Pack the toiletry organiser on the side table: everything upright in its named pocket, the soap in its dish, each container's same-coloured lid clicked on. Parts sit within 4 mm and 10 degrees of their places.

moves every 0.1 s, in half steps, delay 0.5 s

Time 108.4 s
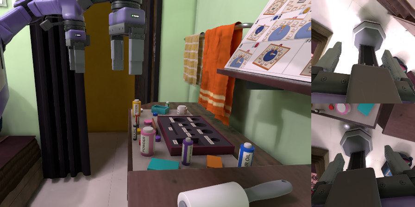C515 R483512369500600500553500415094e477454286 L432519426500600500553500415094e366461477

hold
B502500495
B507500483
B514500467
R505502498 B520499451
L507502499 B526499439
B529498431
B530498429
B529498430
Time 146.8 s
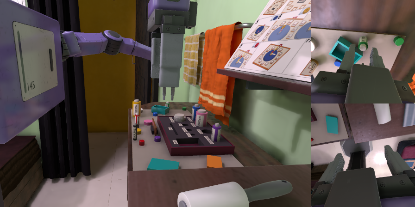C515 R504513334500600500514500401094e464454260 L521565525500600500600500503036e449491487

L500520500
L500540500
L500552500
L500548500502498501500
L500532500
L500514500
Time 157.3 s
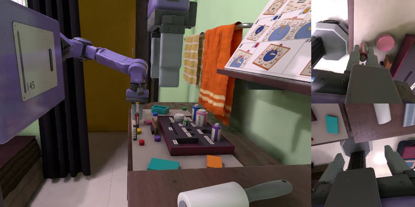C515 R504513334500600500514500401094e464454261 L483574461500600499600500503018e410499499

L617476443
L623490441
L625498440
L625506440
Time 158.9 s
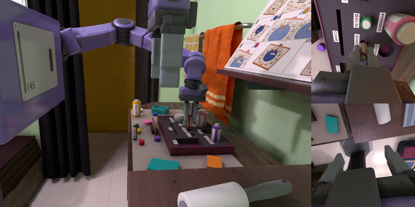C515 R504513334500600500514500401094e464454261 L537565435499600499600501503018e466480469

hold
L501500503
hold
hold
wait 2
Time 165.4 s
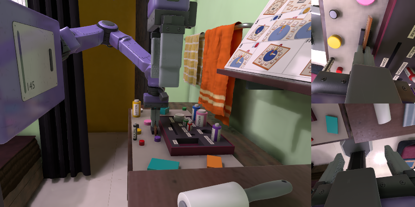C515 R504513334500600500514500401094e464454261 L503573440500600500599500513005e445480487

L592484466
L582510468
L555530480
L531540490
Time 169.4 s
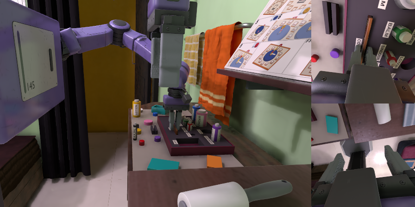C515 R504513334500600500514500401094e464454261 L522573433500600500599500513014e460481476

L404462466475538502500
L400470464473540506500
L397476465473540506500
L401488467474538508500
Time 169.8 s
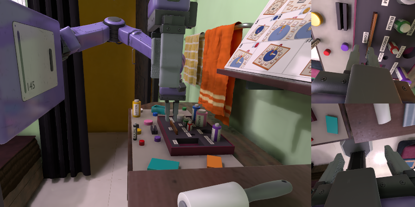C515 R504513334500600500514500401094e464454261 L517563431501600494600500505020e455477480

L410500471477534507500
L429516477483526508500
L454528486489518506500
L475530493
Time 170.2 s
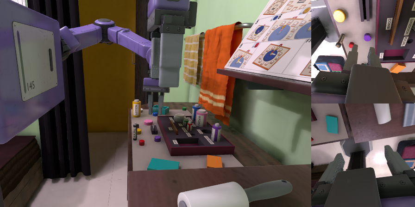C515 R504513334500600500514500401094e464454261 L503557426498598482599499486025e442478488

hold
hold
hold
L500502500
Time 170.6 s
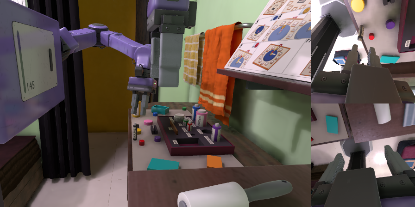C515 R504512334500600500514500401094e464454261 L486556421489595470594499465025e433483493

hold
hold
L500508500
L501520498
L501544498
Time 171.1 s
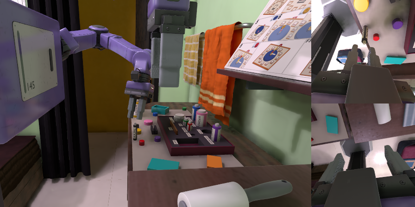C515 R504513334500600500514500401094e464454261 L484560420487594468593500462025e433484494

L503560499
L500556500
L500536500
L500516500
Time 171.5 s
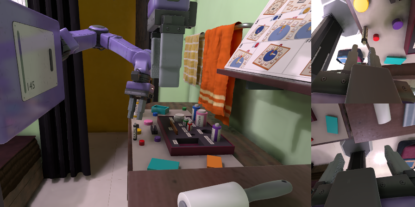C515 R504513334500600500514500401094e464454261 L484560420487594468593500462025e433485494

hold
hold
L500500500500500500484
hold
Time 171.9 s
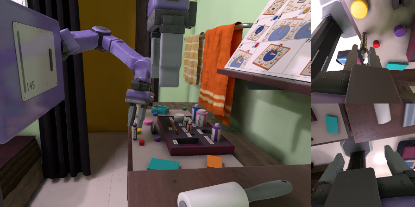C515 R504513334500600500514500401094e464454261 L484567420487594469593500462025e436486493

hold
hold
L500498500
L502484501500500500495
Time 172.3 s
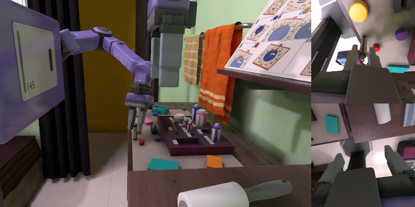C515 R504512334500600500514500401094e464454261 L484571420487594468593500462025e437487493

L508470501
L529454500
L555448500
L582448502
L604454502
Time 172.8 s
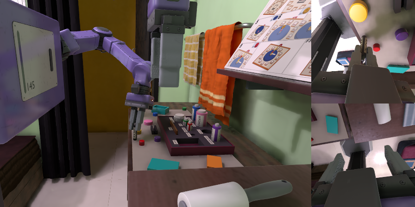C515 R504513334500600500514500401094e464454261 L484570420487594468593500462013e437487493

L615462503
L619468503
L622474502
L624480502
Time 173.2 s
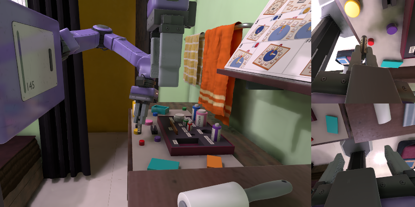C515 R504512334500600500514500401094e464454261 L490563420487594469593500462013e438484492

L624488502
L619498503
L601514503
L578530502
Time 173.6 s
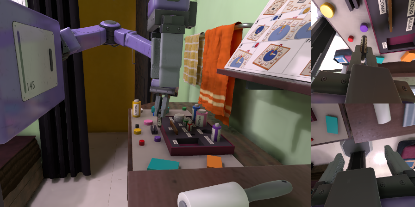C515 R504513334500600500514500401094e464454261 L507557421486594469593501462013e449480485

L549542502
L528544501
L512532503
hold
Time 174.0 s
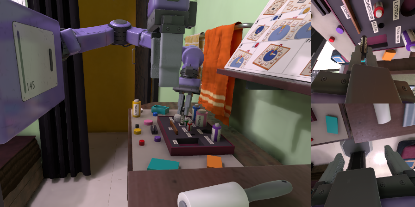C515 R504513334500600500514500401094e464454261 L530554422486594468593501462013e462481474

hold
hold
L498502499
L498504499
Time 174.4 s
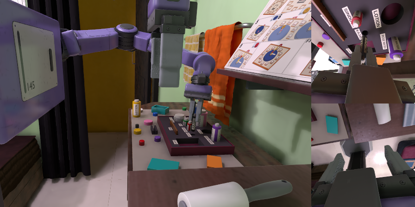C515 R504513334500600500514500401094e464454261 L538560422487594468593500462013e470486466

L498508499
L497510501
L497512501
L500512500
L500512500
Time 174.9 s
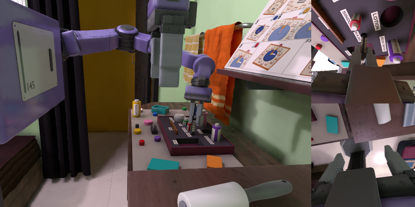C515 R504513334500600500514500401094e464454261 L539562422487594468593500462013e470487466

L500510500
L500510500
L500512500
L500512500
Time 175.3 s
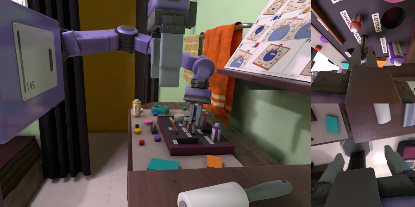C515 R504513334500600500514500401094e464454261 L538564422487594468593500462013e470487466

L500512500
L500512500
L500512500
L500512500
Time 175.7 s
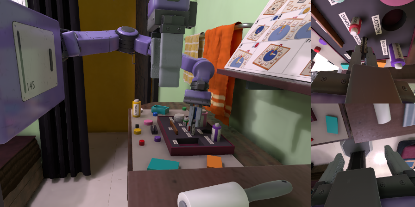C515 R504513334500600500514500401094e464454261 L539566422487594468593500462013e470488466

hold
hold
hold
hold
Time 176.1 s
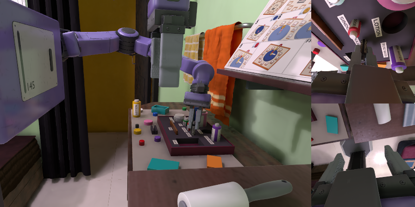C515 R504513334500600500514500401094e464454261 L539568422487594468593500462013e471489466

L500502500500500500510
L500502500500500500508
hold
hold
L498496499
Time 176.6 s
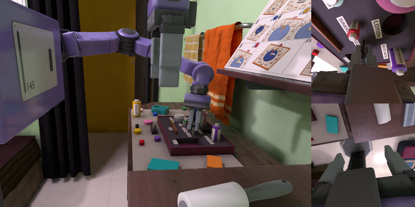C515 R504512334500600500514500401094e464454261 L539569422487594468593500462013e471490466

L498482499
L499464502
L494444508
L485432520500496500500
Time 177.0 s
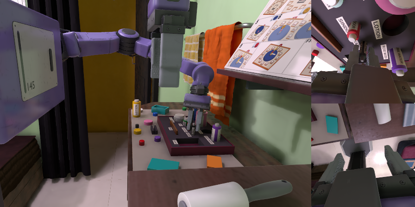C515 R504513334500600500514500401094e464454261 L539569422487594468593500462021e471490466

L464432541500490500500
L446440563499484502510
L429454582499478502500
L419466593499476502511
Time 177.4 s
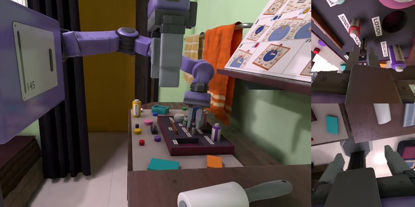C515 R504513334500600500514500401094e464454261 L539566422487594468593500462021e471489466

L415476598499474502500
L415482598499474502510
L415486598499474502500
L414488600500474500500
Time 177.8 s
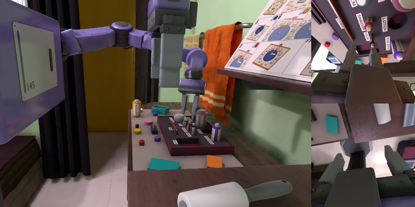C515 R504513334500600500514500401094e464454261 L534556428489594468594500467031e464483473

L414490600500474500500
L413494602501474503500
L414496600501474503500
L414498600501474503500
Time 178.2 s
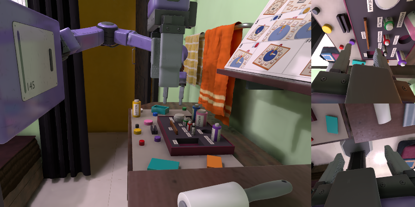C515 R504513334500600500514500401094e464454261 L518550446495594466599500483052e445481487

L414502600499474502500
L414506600499476502500
L418514595501476503500
L426522588501478503500
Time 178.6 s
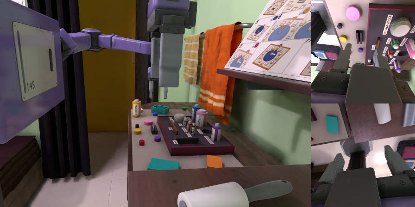C515 R504512334500600500514500401094e464454260 L504549463500594465600499499052e424488496

L445532565501484503500
L464534541501490503500
L482528521
hold
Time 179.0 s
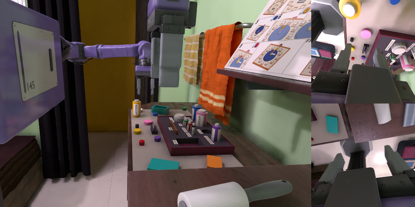C515 R504512334500600500514500401094e464454260 L489549480506594465599499513052e404504498

hold
hold
hold
L500508500500498500500
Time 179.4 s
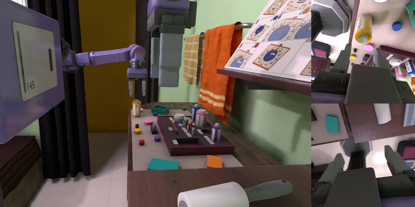C515 R504512334500600500514500401094e464454260 L480554490508594466597500523052e394514495

L498520499502498501500
L498542499
L500558500
L500552500
L500536500
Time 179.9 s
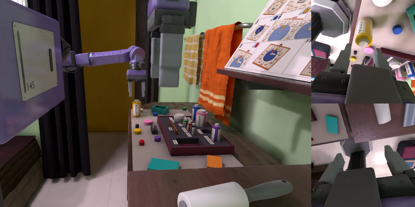C515 R504512334500600500514500401094e464454261 L480555491508594466597500523052e394514495

hold
hold
hold
L500500500500500500484
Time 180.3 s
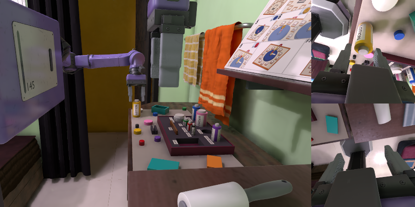C515 R504512334500600500514500401094e464454261 L480561490508594467597500524052e393515495

hold
hold
hold
L501498498
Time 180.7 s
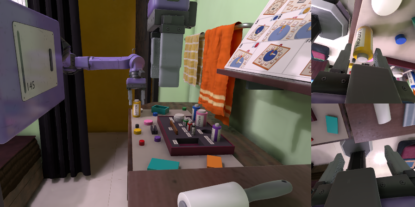C515 R504512334500600500514500401094e464454261 L480565491508594467597500524052e393516494

L502484495500498500495
L508466486500494500500
L524450460500486500500
L544444434500478500500
L566446411500468500500
L581452402501462498500
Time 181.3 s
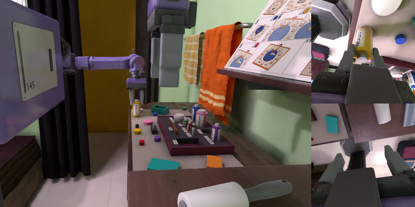C515 R504513334500600500514500401094e464454261 L480565491508594467597500524040e393516494

L590458400499458497500
L594462402499458497500
L599464406499458497500
L601468409498456499500
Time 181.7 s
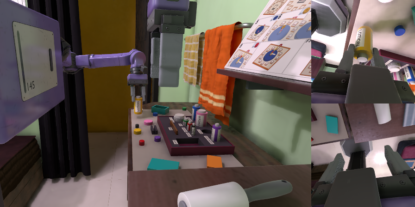C515 R504512334500600500514500401094e464454261 L483559485510594468595501530040e395515495

L607470412498456499500
L611474413499456497500
L616476416499456497500
L617480418499456497500
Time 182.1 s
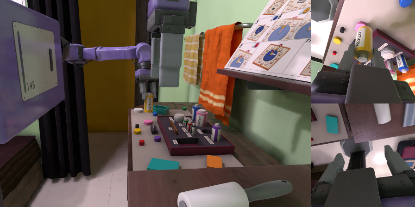C515 R504513334500600500514500401094e464454261 L498551469517594471586500551040e406503498

L622484423499456497500
L625490426499456497500
L626502433499458497500
L621518440499460497500
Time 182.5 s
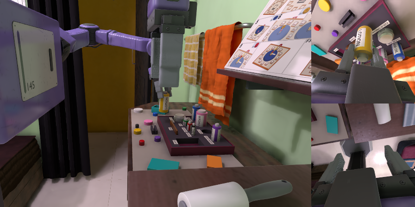C515 R504513334500600500514500401094e464454261 L515546454523595477570500571040e425481495

L601540455499466497500
L577560470499476497500
L545566487499486497500
L523560497
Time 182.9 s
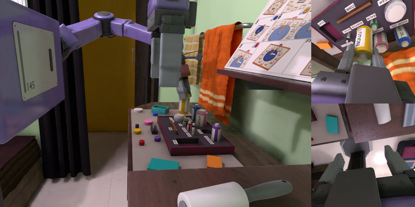C515 R504513334500600500514500401094e464454261 L533543442528594483552500585040e446471483

L508540501
hold
hold
hold
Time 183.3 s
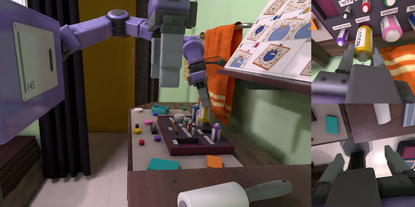C515 R504513334500600500514500401094e464454261 L554549432531594489531501595040e462472470

hold
hold
L498502499
L498504499
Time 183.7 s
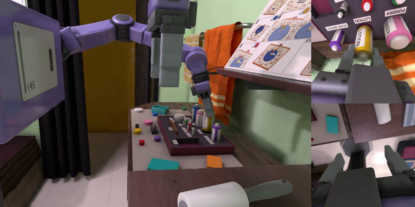C515 R504513334500600500514500401094e464454261 L556557432532594490528501596040e466477468

L496508498
L498510499
L497512501
L499512502
L500512500
L500510500
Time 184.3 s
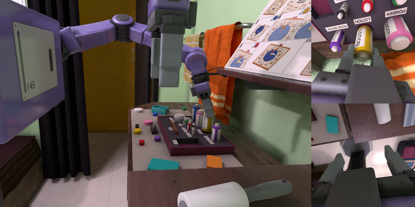C515 R504513334500600500514500401094e464454261 L556557432532594490528501596040e466477468

L500510500
L500512500
L500512500
L500512500
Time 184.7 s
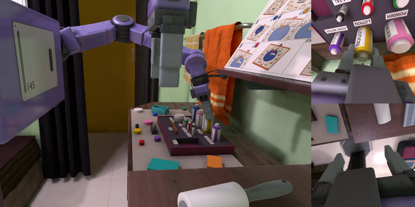C515 R504513334500600500514500401094e464454261 L556559432532594490528501596040e466478468

L500510500
L500510500
L498508499
L498506499
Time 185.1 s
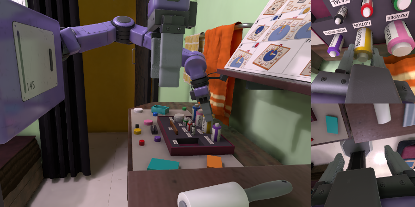C515 R504513334500600500514500401094e464454261 L556561432532594490528501596040e466479468

hold
hold
L500502500500498500510
L500502500500498500509
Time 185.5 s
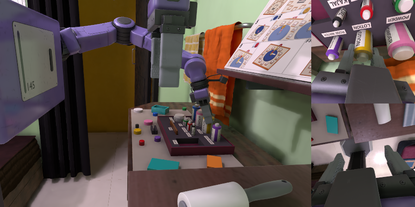C515 R504513334500600500514500401094e464454261 L556563432532594490528501596040e467480468

hold
hold
L500496500
L500482500
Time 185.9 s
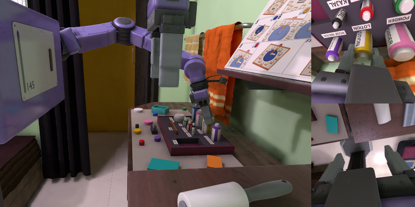C515 R504512334500600500514500401094e464454261 L556564432533594490528500596040e467480468

L499464502
L494446508502502501500
L487438520501502503500
L472446549502504505500
L457462577502504510506
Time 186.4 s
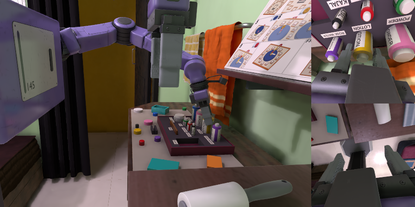C515 R504513334500600500514500401094e464454261 L556564432533594490528500596049e467480468

L445482600503506512500
L439494613504506515507
L435506618504508515500
L434512619506508516507
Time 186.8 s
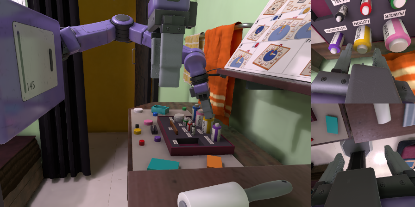C515 R504513334500600500514500401094e464454261 L555556433532594491528500596049e465476469

L433516621507508514500
L433520621507506514500
L433522621507506514500
L434524619506506516500
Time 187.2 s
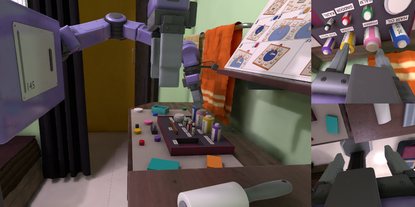C515 R504513334500600500514500401094e464454260 L547552448527596491531500595062e456474477

L434526619506508516500
L434528619506508516500
L435530618507508514500
L435534618507506514500
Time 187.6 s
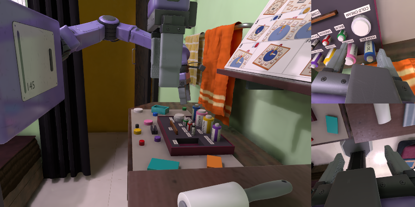C515 R504513334500600500514500401094e464454260 L536554468518598493535500594069e446476485

L438540610506506511500
L444546602506506511500
L458548575505504509500
L474544548504502506500
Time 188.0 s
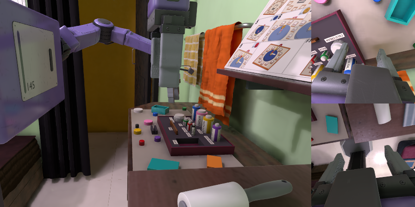C515 R504513334500600500514500401094e464454260 L526557486511599495539500592069e439479490

L488530523
hold
hold
hold
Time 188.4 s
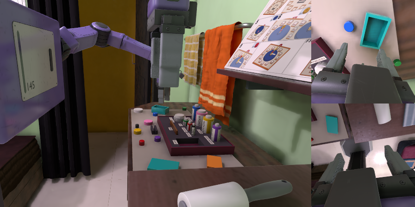C515 R504512334500600500514500401094e464454260 L514564508503600499543500590069e434483493

hold
hold
L501500498
hold
